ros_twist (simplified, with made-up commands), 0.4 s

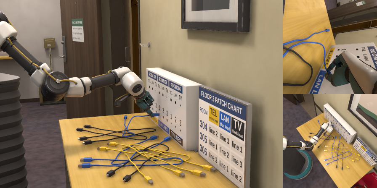R 587 -454 69, 53 -30 -79, 49 87 0, 0, tips 17 39 123, 17 54 125, 6 44 70, -10 40 62, -21 39 57. Base. Camera -634 -1648 496, 68 70 -19, 71 -70 -2

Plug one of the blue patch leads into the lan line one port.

twist: {linear: {x: 0.017, y: -0.013, z: 0.003}, angular: {x: 0.00, y: 0.00, z: 0.00}}
gripper: {position: 0.001}
thumb: {thumb_x: 0.002, thumb_y: 0.013, thumb_z: -0.007}
index: {index_x: 0.003, index_y: -0.012, index_z: -0.008}
middle: {middle_x: 0.000, middle_y: 0.000, middle_z: -0.007}
ring: {ring_x: 0.000, ring_y: 0.001, ring_z: -0.004}
little: {little_x: -0.001, little_y: 0.001, little_z: -0.006}
cmd_vel: {linear: {x: 0.000, y: 0.000}, angular: {z: 0.000}}
